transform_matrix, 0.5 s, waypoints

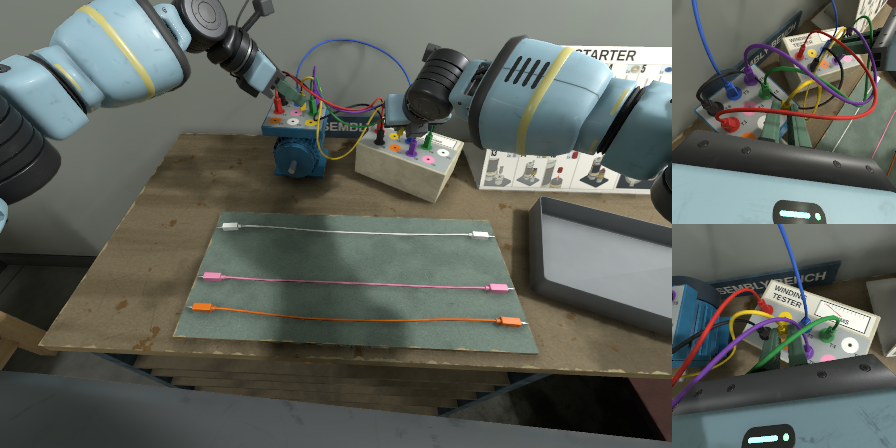R 741 -85 1004, 68 9 -72, 15 -99 2, 11. L 731 137 1059, 37 -60 -71, -85 -53 1, 11. Base. Camera 170 7 1349, 63 6 -77, 9 -100 0
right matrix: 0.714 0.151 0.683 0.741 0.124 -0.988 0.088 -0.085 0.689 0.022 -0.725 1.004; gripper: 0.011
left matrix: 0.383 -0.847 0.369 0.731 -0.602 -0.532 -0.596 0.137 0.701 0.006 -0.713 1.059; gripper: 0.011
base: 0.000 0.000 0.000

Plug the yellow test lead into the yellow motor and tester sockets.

right matrix: 0.704 0.140 0.696 0.781 0.108 -0.990 0.090 -0.081 0.702 0.012 -0.712 0.998; gripper: 0.000
left matrix: 0.383 -0.845 0.373 0.739 -0.601 -0.534 -0.594 0.124 0.701 0.003 -0.713 1.051; gripper: 0.000
base: 0.000 0.001 0.000
